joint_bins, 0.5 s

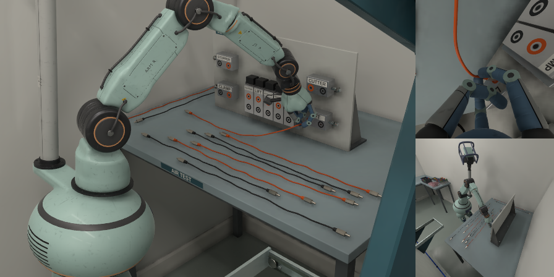R joints 17 31 91 23 26 -37, 609 -153 88, 44 1 -90, 90 3 44, 18, tips 0 27 99, 8 -9 138, -8 -9 138. Torso joints 249. Base. Camera -644 -1114 778, 59 68 -43, 74 -67 -4

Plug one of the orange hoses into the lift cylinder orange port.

130 120 143 137 122 117 0 128 129 130 128 128 127 128 128 128 128 128 128 128
